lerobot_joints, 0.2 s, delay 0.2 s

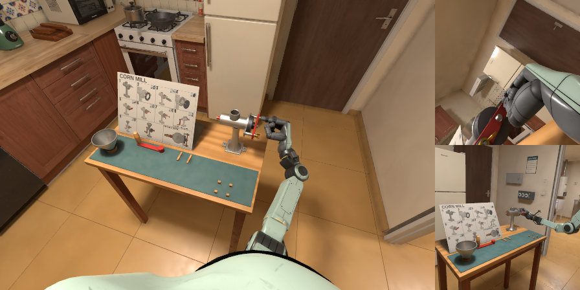R joints 0 24 66 112 -51 -19, 746 205 174, 6 98 19, 96 -11 25, 0, tips 27 52 97, 24 55 148, 8 53 89, -14 49 80. Torso joints 585. Base. Head 31 49. Camera 96 41 739, 56 34 -75, 52 -85 0
{"j1.pos": 0.3, "j2.pos": 23.7, "j3.pos": 66.3, "j4.pos": 112.4, "j5.pos": -51.2, "j6.pos": -19.5, "grip.pos": 0, "thumb_x.pos": 27.2, "thumb_y.pos": 52.3, "thumb_z.pos": 96.6, "index_x.pos": 23.5, "index_y.pos": 55.3, "index_z.pos": 148.1, "middle_x.pos": 7.7, "middle_y.pos": 52.8, "middle_z.pos": 89.3, "ring_x.pos": -13.7, "ring_y.pos": 48.5, "ring_z.pos": 79.6, "t1.pos": 585.3, "forward.pos": 0.0, "left.pos": 0.0, "turn_left.pos": 0.0, "pan.pos": 31.5, "tilt.pos": 48.8}

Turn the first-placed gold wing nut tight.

{"j1.pos": -0.4, "j2.pos": 27.8, "j3.pos": 59.8, "j4.pos": 114.4, "j5.pos": -51.5, "j6.pos": -22.6, "grip.pos": 0, "thumb_x.pos": 27.3, "thumb_y.pos": 52.6, "thumb_z.pos": 96.2, "index_x.pos": 22.9, "index_y.pos": 57.3, "index_z.pos": 149.2, "middle_x.pos": 7.7, "middle_y.pos": 52.8, "middle_z.pos": 89.2, "ring_x.pos": -13.7, "ring_y.pos": 48.5, "ring_z.pos": 79.5, "t1.pos": 585.3, "forward.pos": 0.0, "left.pos": 0.0, "turn_left.pos": 0.0, "pan.pos": 31.3, "tilt.pos": 48.8}
